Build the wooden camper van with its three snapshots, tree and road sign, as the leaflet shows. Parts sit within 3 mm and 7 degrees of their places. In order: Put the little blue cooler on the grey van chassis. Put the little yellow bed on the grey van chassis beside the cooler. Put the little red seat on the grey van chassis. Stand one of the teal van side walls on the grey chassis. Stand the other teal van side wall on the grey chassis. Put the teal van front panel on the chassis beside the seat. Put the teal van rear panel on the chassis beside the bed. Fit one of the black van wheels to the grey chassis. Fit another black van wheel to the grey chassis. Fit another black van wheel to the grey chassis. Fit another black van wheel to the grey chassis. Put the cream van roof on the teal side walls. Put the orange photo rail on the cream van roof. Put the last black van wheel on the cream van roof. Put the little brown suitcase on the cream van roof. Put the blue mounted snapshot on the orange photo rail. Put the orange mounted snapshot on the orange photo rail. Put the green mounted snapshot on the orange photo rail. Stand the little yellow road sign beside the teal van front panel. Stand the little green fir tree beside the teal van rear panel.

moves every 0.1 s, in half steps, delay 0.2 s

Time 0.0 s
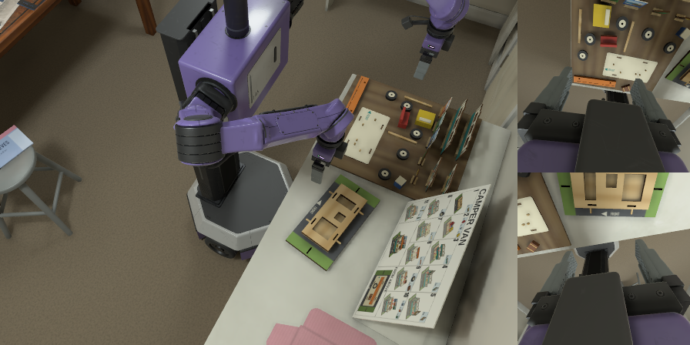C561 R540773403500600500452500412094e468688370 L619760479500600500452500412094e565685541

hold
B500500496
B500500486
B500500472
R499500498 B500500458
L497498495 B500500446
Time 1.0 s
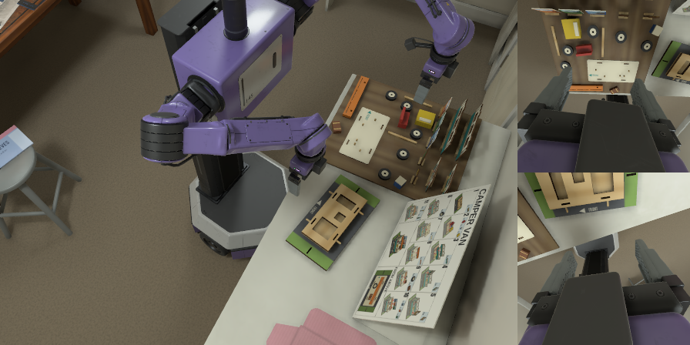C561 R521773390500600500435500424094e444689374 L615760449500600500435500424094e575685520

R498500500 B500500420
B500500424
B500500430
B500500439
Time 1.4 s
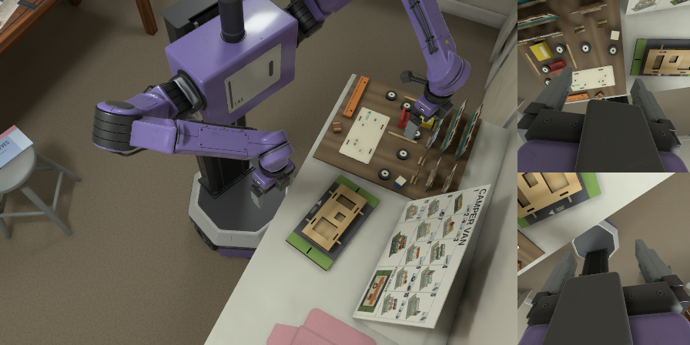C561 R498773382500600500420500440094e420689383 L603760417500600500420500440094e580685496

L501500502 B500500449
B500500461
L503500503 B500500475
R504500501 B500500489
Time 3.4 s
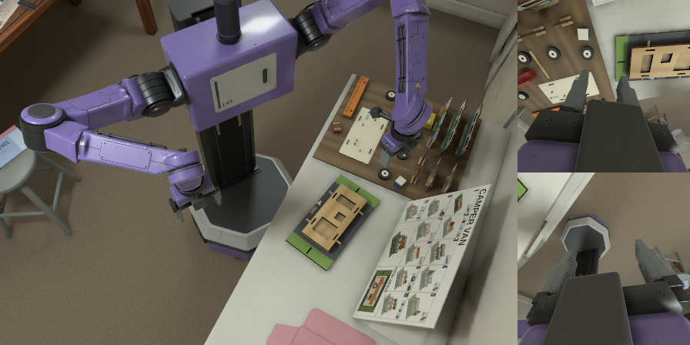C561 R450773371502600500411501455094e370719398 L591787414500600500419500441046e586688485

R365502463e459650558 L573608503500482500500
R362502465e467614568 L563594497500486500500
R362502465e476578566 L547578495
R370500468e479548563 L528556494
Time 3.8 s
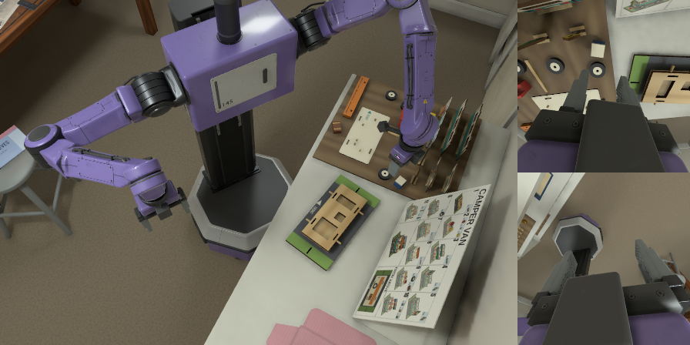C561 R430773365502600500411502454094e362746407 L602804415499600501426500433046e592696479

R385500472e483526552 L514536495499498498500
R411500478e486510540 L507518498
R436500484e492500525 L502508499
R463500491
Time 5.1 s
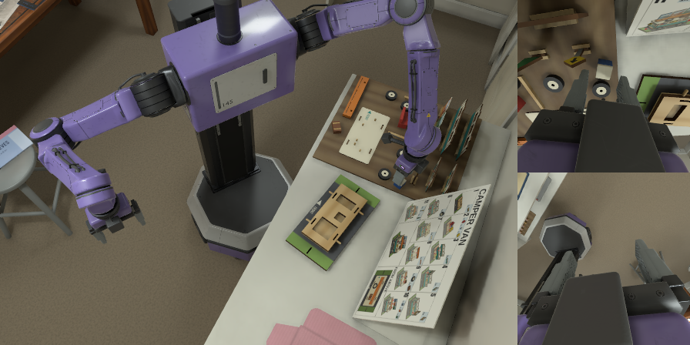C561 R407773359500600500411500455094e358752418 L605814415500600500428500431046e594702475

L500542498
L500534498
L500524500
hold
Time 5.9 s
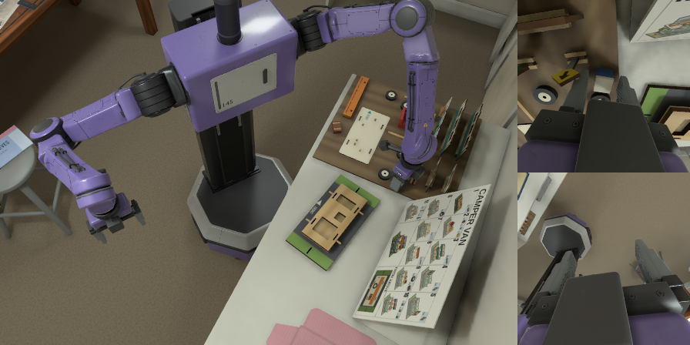C561 R407773359500600500411500455094e358752418 L605822414500600500428500431046e594706470

L500500500500500500460
L500500500500500500490
L500500500500500500490
L500500500500500500490
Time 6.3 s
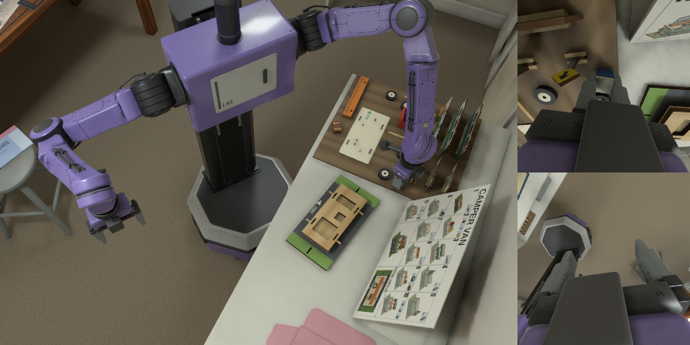C561 R407773359500600500411500455094e358752418 L605822414500600500428500431025e594706470

L500498500
L500492500
L500484500500502500500
L493472496500506500500e503490515
L483462492500514500500e499486514
L464458479502530500500
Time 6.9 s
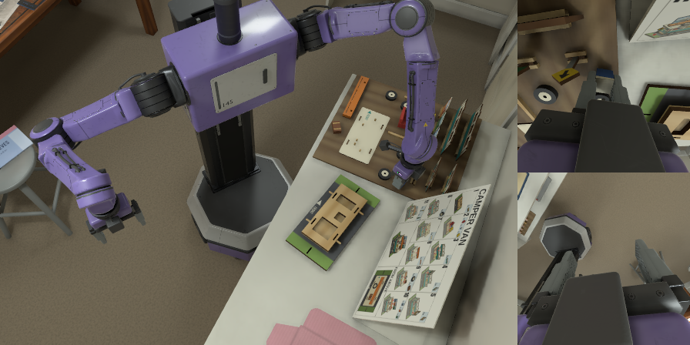C561 R407773359500600500411500455094e358752418 L605821414500600500427500431025e594705471

L442458467504548501500
L419462452506566501500
L401468441505580503500
L390474436505590503500e481508452
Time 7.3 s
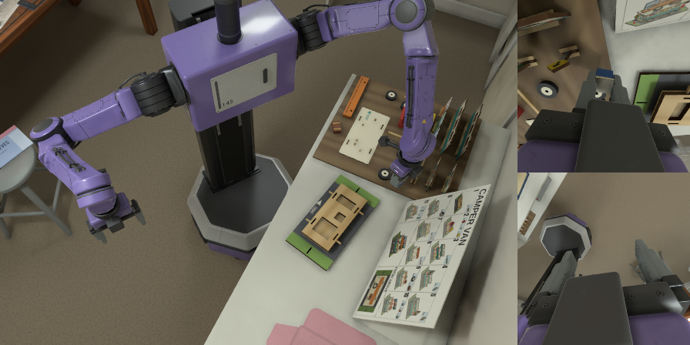C561 R407773359500600500411500455094e358752418 L599814411500600501417501445025e593702471

L385478433505594505500e480516448
L385480433507596506500e477520441
L385482433506594508500e472524438
L385484433506594508500e468526435
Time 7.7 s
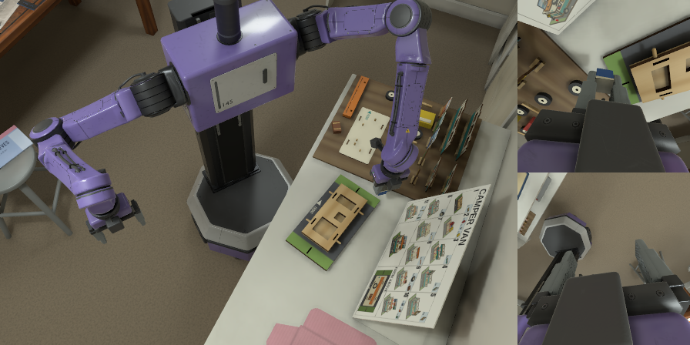C561 R407773359500600500411500455094e358752418 L583810401500600504400500490025e589704462

L387486433504590507500e465530434
L399494441504582507500
L417506451502568507500
L442518467501548506500
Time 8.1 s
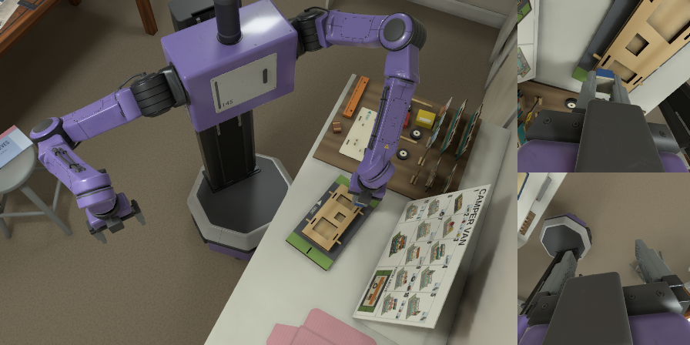C561 R407773359500600500411500455094e358752418 L565808390500600509409496540025e584708452

L464526479499530504500
L482526489
L493522496
L498512500500502500500
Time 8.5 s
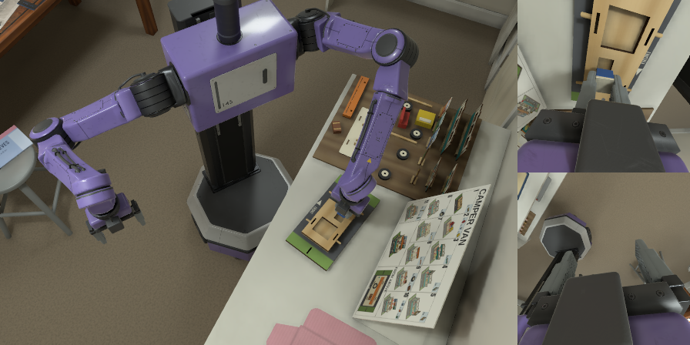C561 R407773359500600500411500455094e358752418 L555810384499600510423493563025e580713446

hold
hold
hold
L500500500
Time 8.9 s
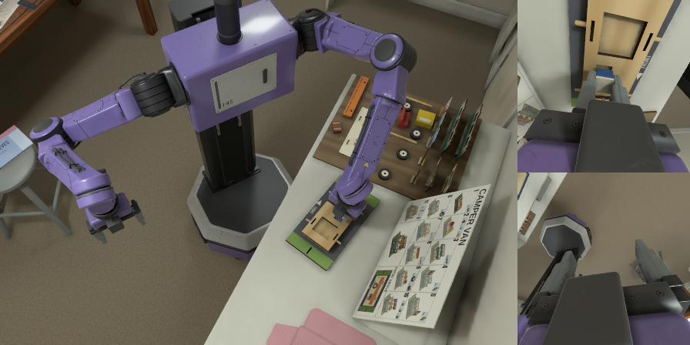C561 R407773359500600500411500455094e358752418 L555812384499600510424493564025e580713445

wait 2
L500504500
L500508500
L500512502
L500512500
L500510500
hold
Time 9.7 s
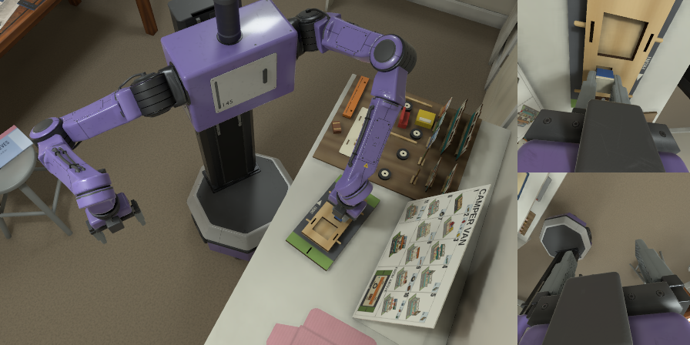C561 R407773359500600500411500455094e358752418 L555814384499600510424493564025e580714445

L500504500
L500502498
hold
L501500496498500500500
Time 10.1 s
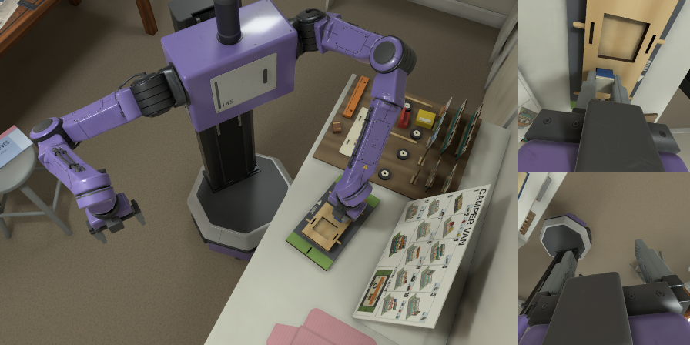C561 R407773359500600500411500455094e358752418 L554815384499600510424493564025e580715445

L500502498494500501500
L500504500490500500500
L500506502488500499500
L500508502486500499500
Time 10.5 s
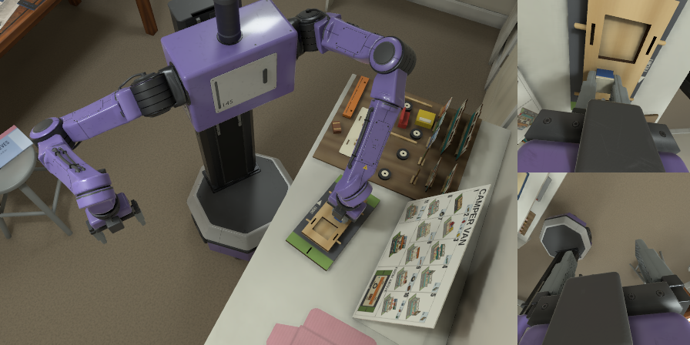C561 R407773359500600500411500455094e358752418 L555815384499600508424494564025e580714445

L500508502488500499500
L500510502
L500510502496500501500
L500508502
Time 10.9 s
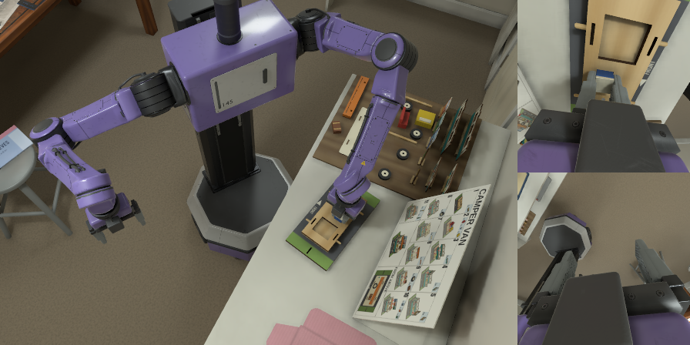C561 R407773359500600500411500455094e358752418 L555816384500600501424499565025e581713447

hold
hold
hold
L498502501
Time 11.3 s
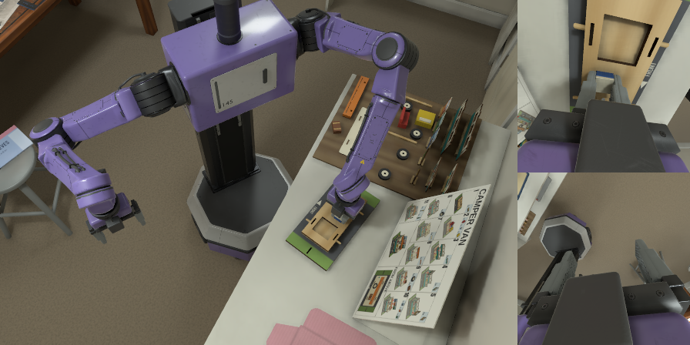C561 R407773359500600500411500455094e358752418 L554817384500600500424500565025e581713447

L495502505
L488502507
L481502510e500500500
L476502513
L474502514
L479502511
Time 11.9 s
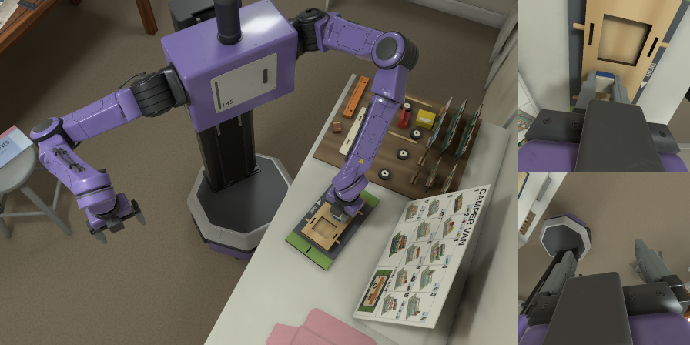C561 R407773359500600500411500455094e358752418 L554817385500600500424500565025e581713447

L484502508
hold
hold
hold
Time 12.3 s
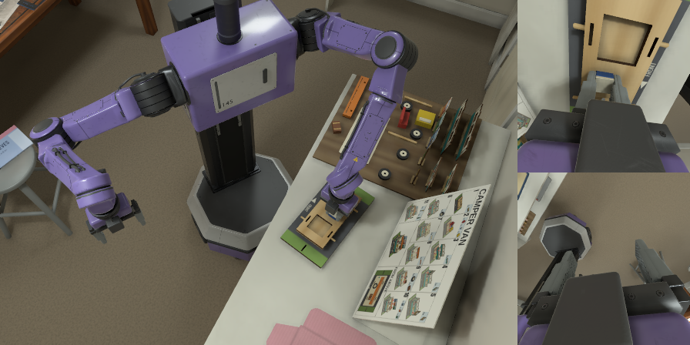C561 R407773359500600500411500455094e358752418 L550817386500600500424500565025e580712446

hold
L498502501500500500512
hold
hold
hold
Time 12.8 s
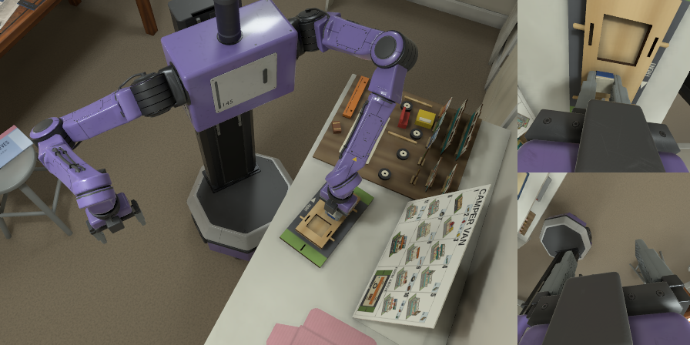C561 R407773359500600500411500455094e358752418 L550818387500600500424500565037e580712446

hold
L500492500
L500482500500500500525
L503466503
L508452508500496500500
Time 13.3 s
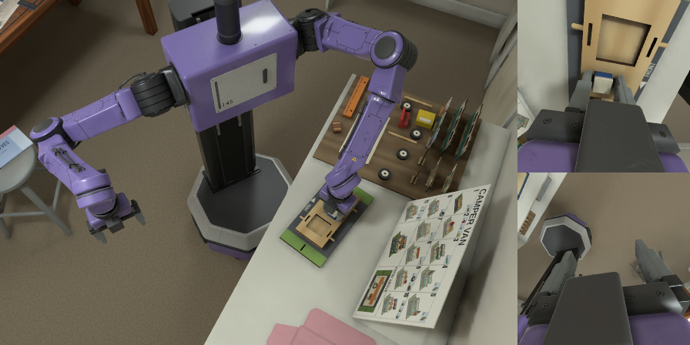C561 R407773359500600500411500455094e358752418 L550817387500600500424500565055e580711446

L521448524500488500500
L538450540500476500500e528462554
L561464562500464500500
L580478579500452500500
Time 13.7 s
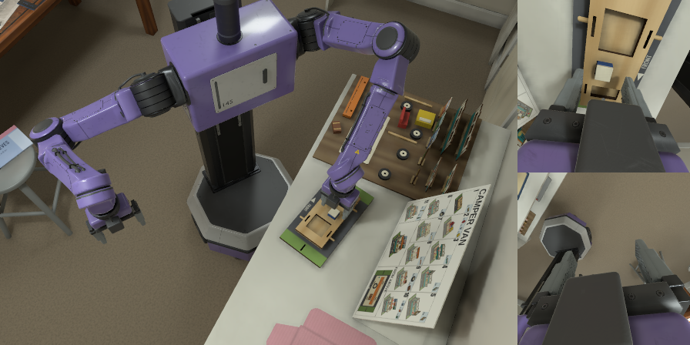C561 R407773359500600500411500455094e358752418 L552809389500600500420500561062e582706452

L595492593502444500500
L601498601502440500500e545476602
L602500605502436500500e543482609
L604502605502436500500
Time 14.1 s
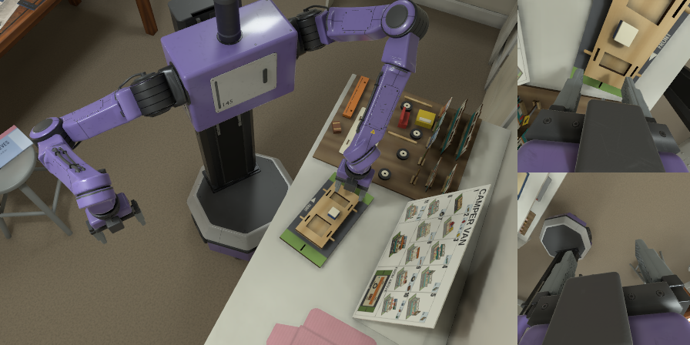C561 R407773359500600500411500455094e358752418 L564807401500600499408500540062e587702462

L604502607502436500500
L604502605500436500500
L604502607502436500500e518496613
L604502607502436500500e512500612
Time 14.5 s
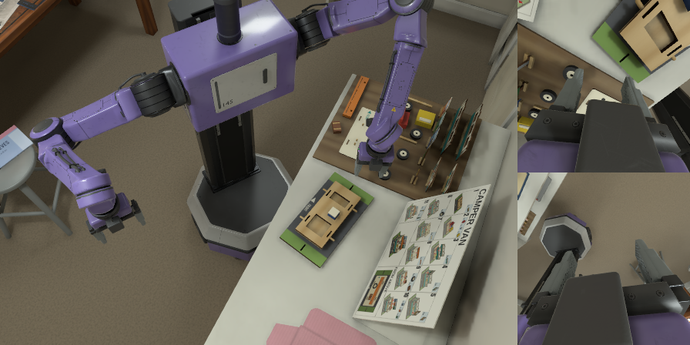C561 R407773359500600500411500455094e358752418 L582807419500600499400500503062e594699484

L604504607502436500500e505502606
L604504605502436499500e497498598
L604504605502438499500e484484574
L604502605502438499500e469464544
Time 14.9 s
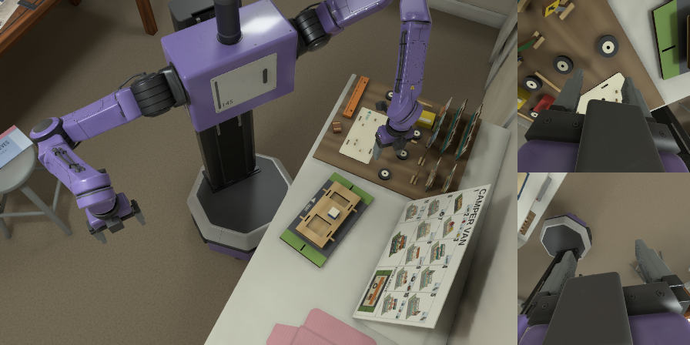C561 R407773359500600500411500455094e358752418 L598807436499600499405499468062e596699501

L604502607502436499500e459450515
L607500608502436499500e458448494
L608500606502436499500e465456483
L608500604502436499500e475468475
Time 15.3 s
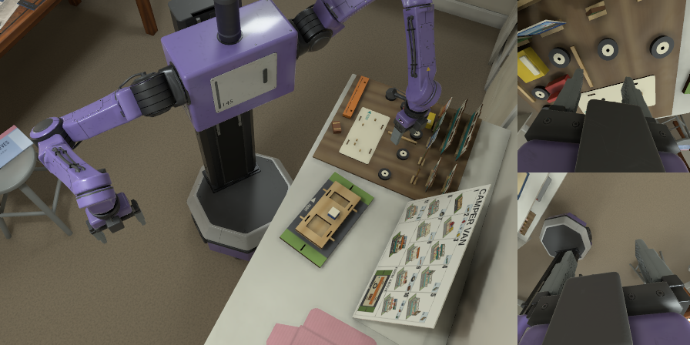C561 R407773359500600500411500455094e358752418 L614808452499600500421499438062e591693507

L602504599500440498500e487480470
L593508591500446498500e498492467
L575516574500456498500e507502465
L555522554500468498500e512510468
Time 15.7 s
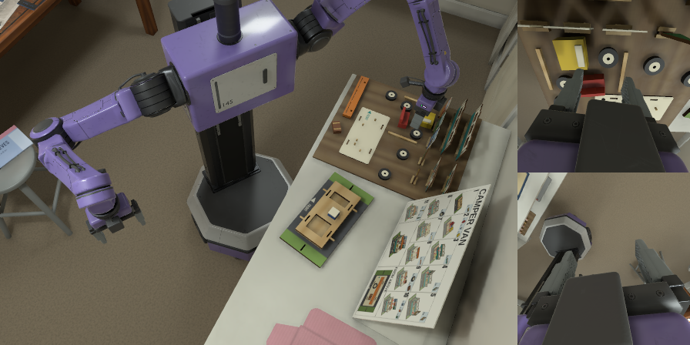C561 R407773359500600500411500455094e358752418 L628808467499600500443499418062e588690505

L533524533e511512472
L517520516e510510478
L507514506502496499500e506506485
Le502502490
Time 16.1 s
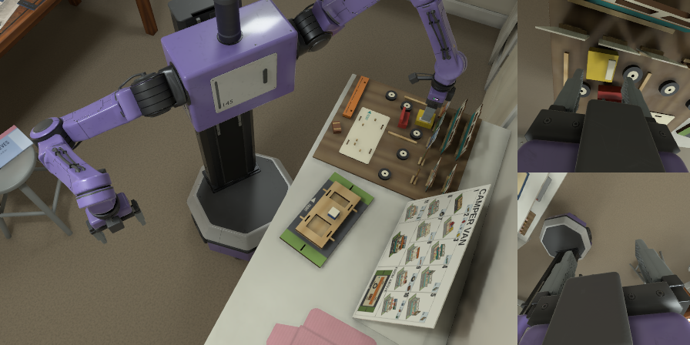C561 R407773359500600500411500455094e358753418 L637812475500600499459499409062e590691499

hold
L498500500500500500500
hold
hold
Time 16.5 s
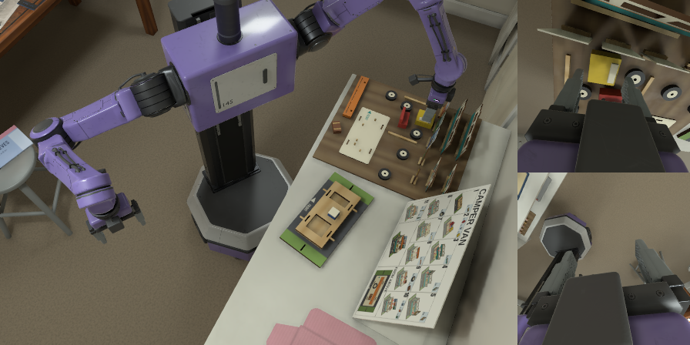C561 R407773359500600500411500455094e358752418 L637812475500600500459500409062e590691498

hold
L500506500
L502514500
L501526502
L501536502500502500500
L502542500
